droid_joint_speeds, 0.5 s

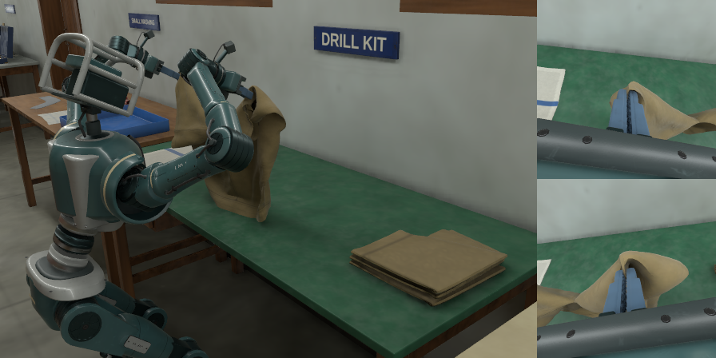R joints 143 59 -83 120 -87 86 -124, 399 -202 1214, 85 14 -51, 17 -99 0, 4. L joints 143 60 -82 120 93 -86 54, 398 207 1218, 85 -15 -51, -18 -98 -1, 3. Torso joints 256. Base. Camera -439 -1436 1519, 55 76 -35, 80 -60 -4

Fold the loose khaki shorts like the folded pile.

[-0.01, 0.00, 0.00, 0.00, -0.01, -0.01, 0.00, 0.98, -0.01, 0.00, 0.00, 0.00, -0.01, 0.01, 0.00, 1.00, 0.000, 0.000, 0.000, 0.000]
